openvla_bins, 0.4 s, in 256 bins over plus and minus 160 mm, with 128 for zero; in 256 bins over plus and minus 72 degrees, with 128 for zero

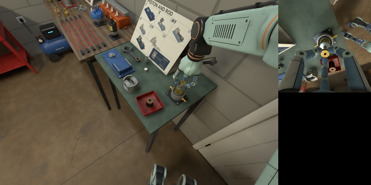R 208 -51 585, 0 55 83, -41 76 -50, 19, tips 0 -16 146, 16 9 146, -15 9 146. Base. Camera 580, 0 -56 -83

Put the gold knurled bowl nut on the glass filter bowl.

128 130 131 128 128 128 8 128 128 128 128 128 128 128 128 128 128 128 128
